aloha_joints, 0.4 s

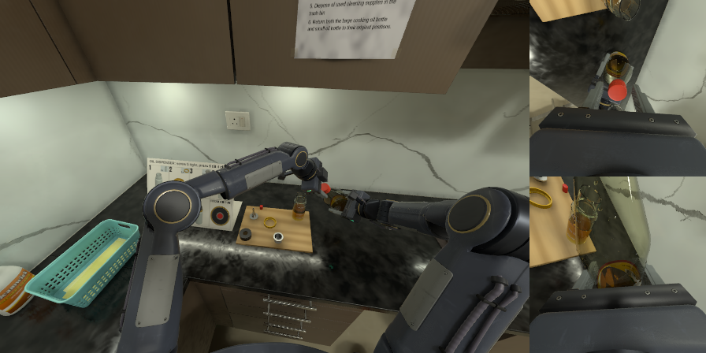R joints 12 24 -18 102 81 36 12, 585 -327 151, 78 35 -52, 63 -48 61, 74. L joints -24 54 36 59 -31 51 -59, 540 -236 270, 24 -63 -74, 86 -21 46, 52. Torso joints 510. Base. Camera 61 -5 679, 80 -3 -59, -4 -100 0
[-0.415, 0.945, 0.636, 1.024, -0.534, 0.887, -1.036, 0.48, 0.201, 0.415, -0.315, 1.780, 1.405, 0.623, 0.217, 0.67, 0.510, 0.000, 0.000, 0.000]

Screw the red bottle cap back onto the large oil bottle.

[-0.399, 0.904, 0.646, 1.047, -0.521, 0.905, -1.037, 0.48, 0.199, 0.413, -0.315, 1.780, 1.405, 0.619, 0.215, 0.65, 0.510, 0.000, 0.000, 0.000]
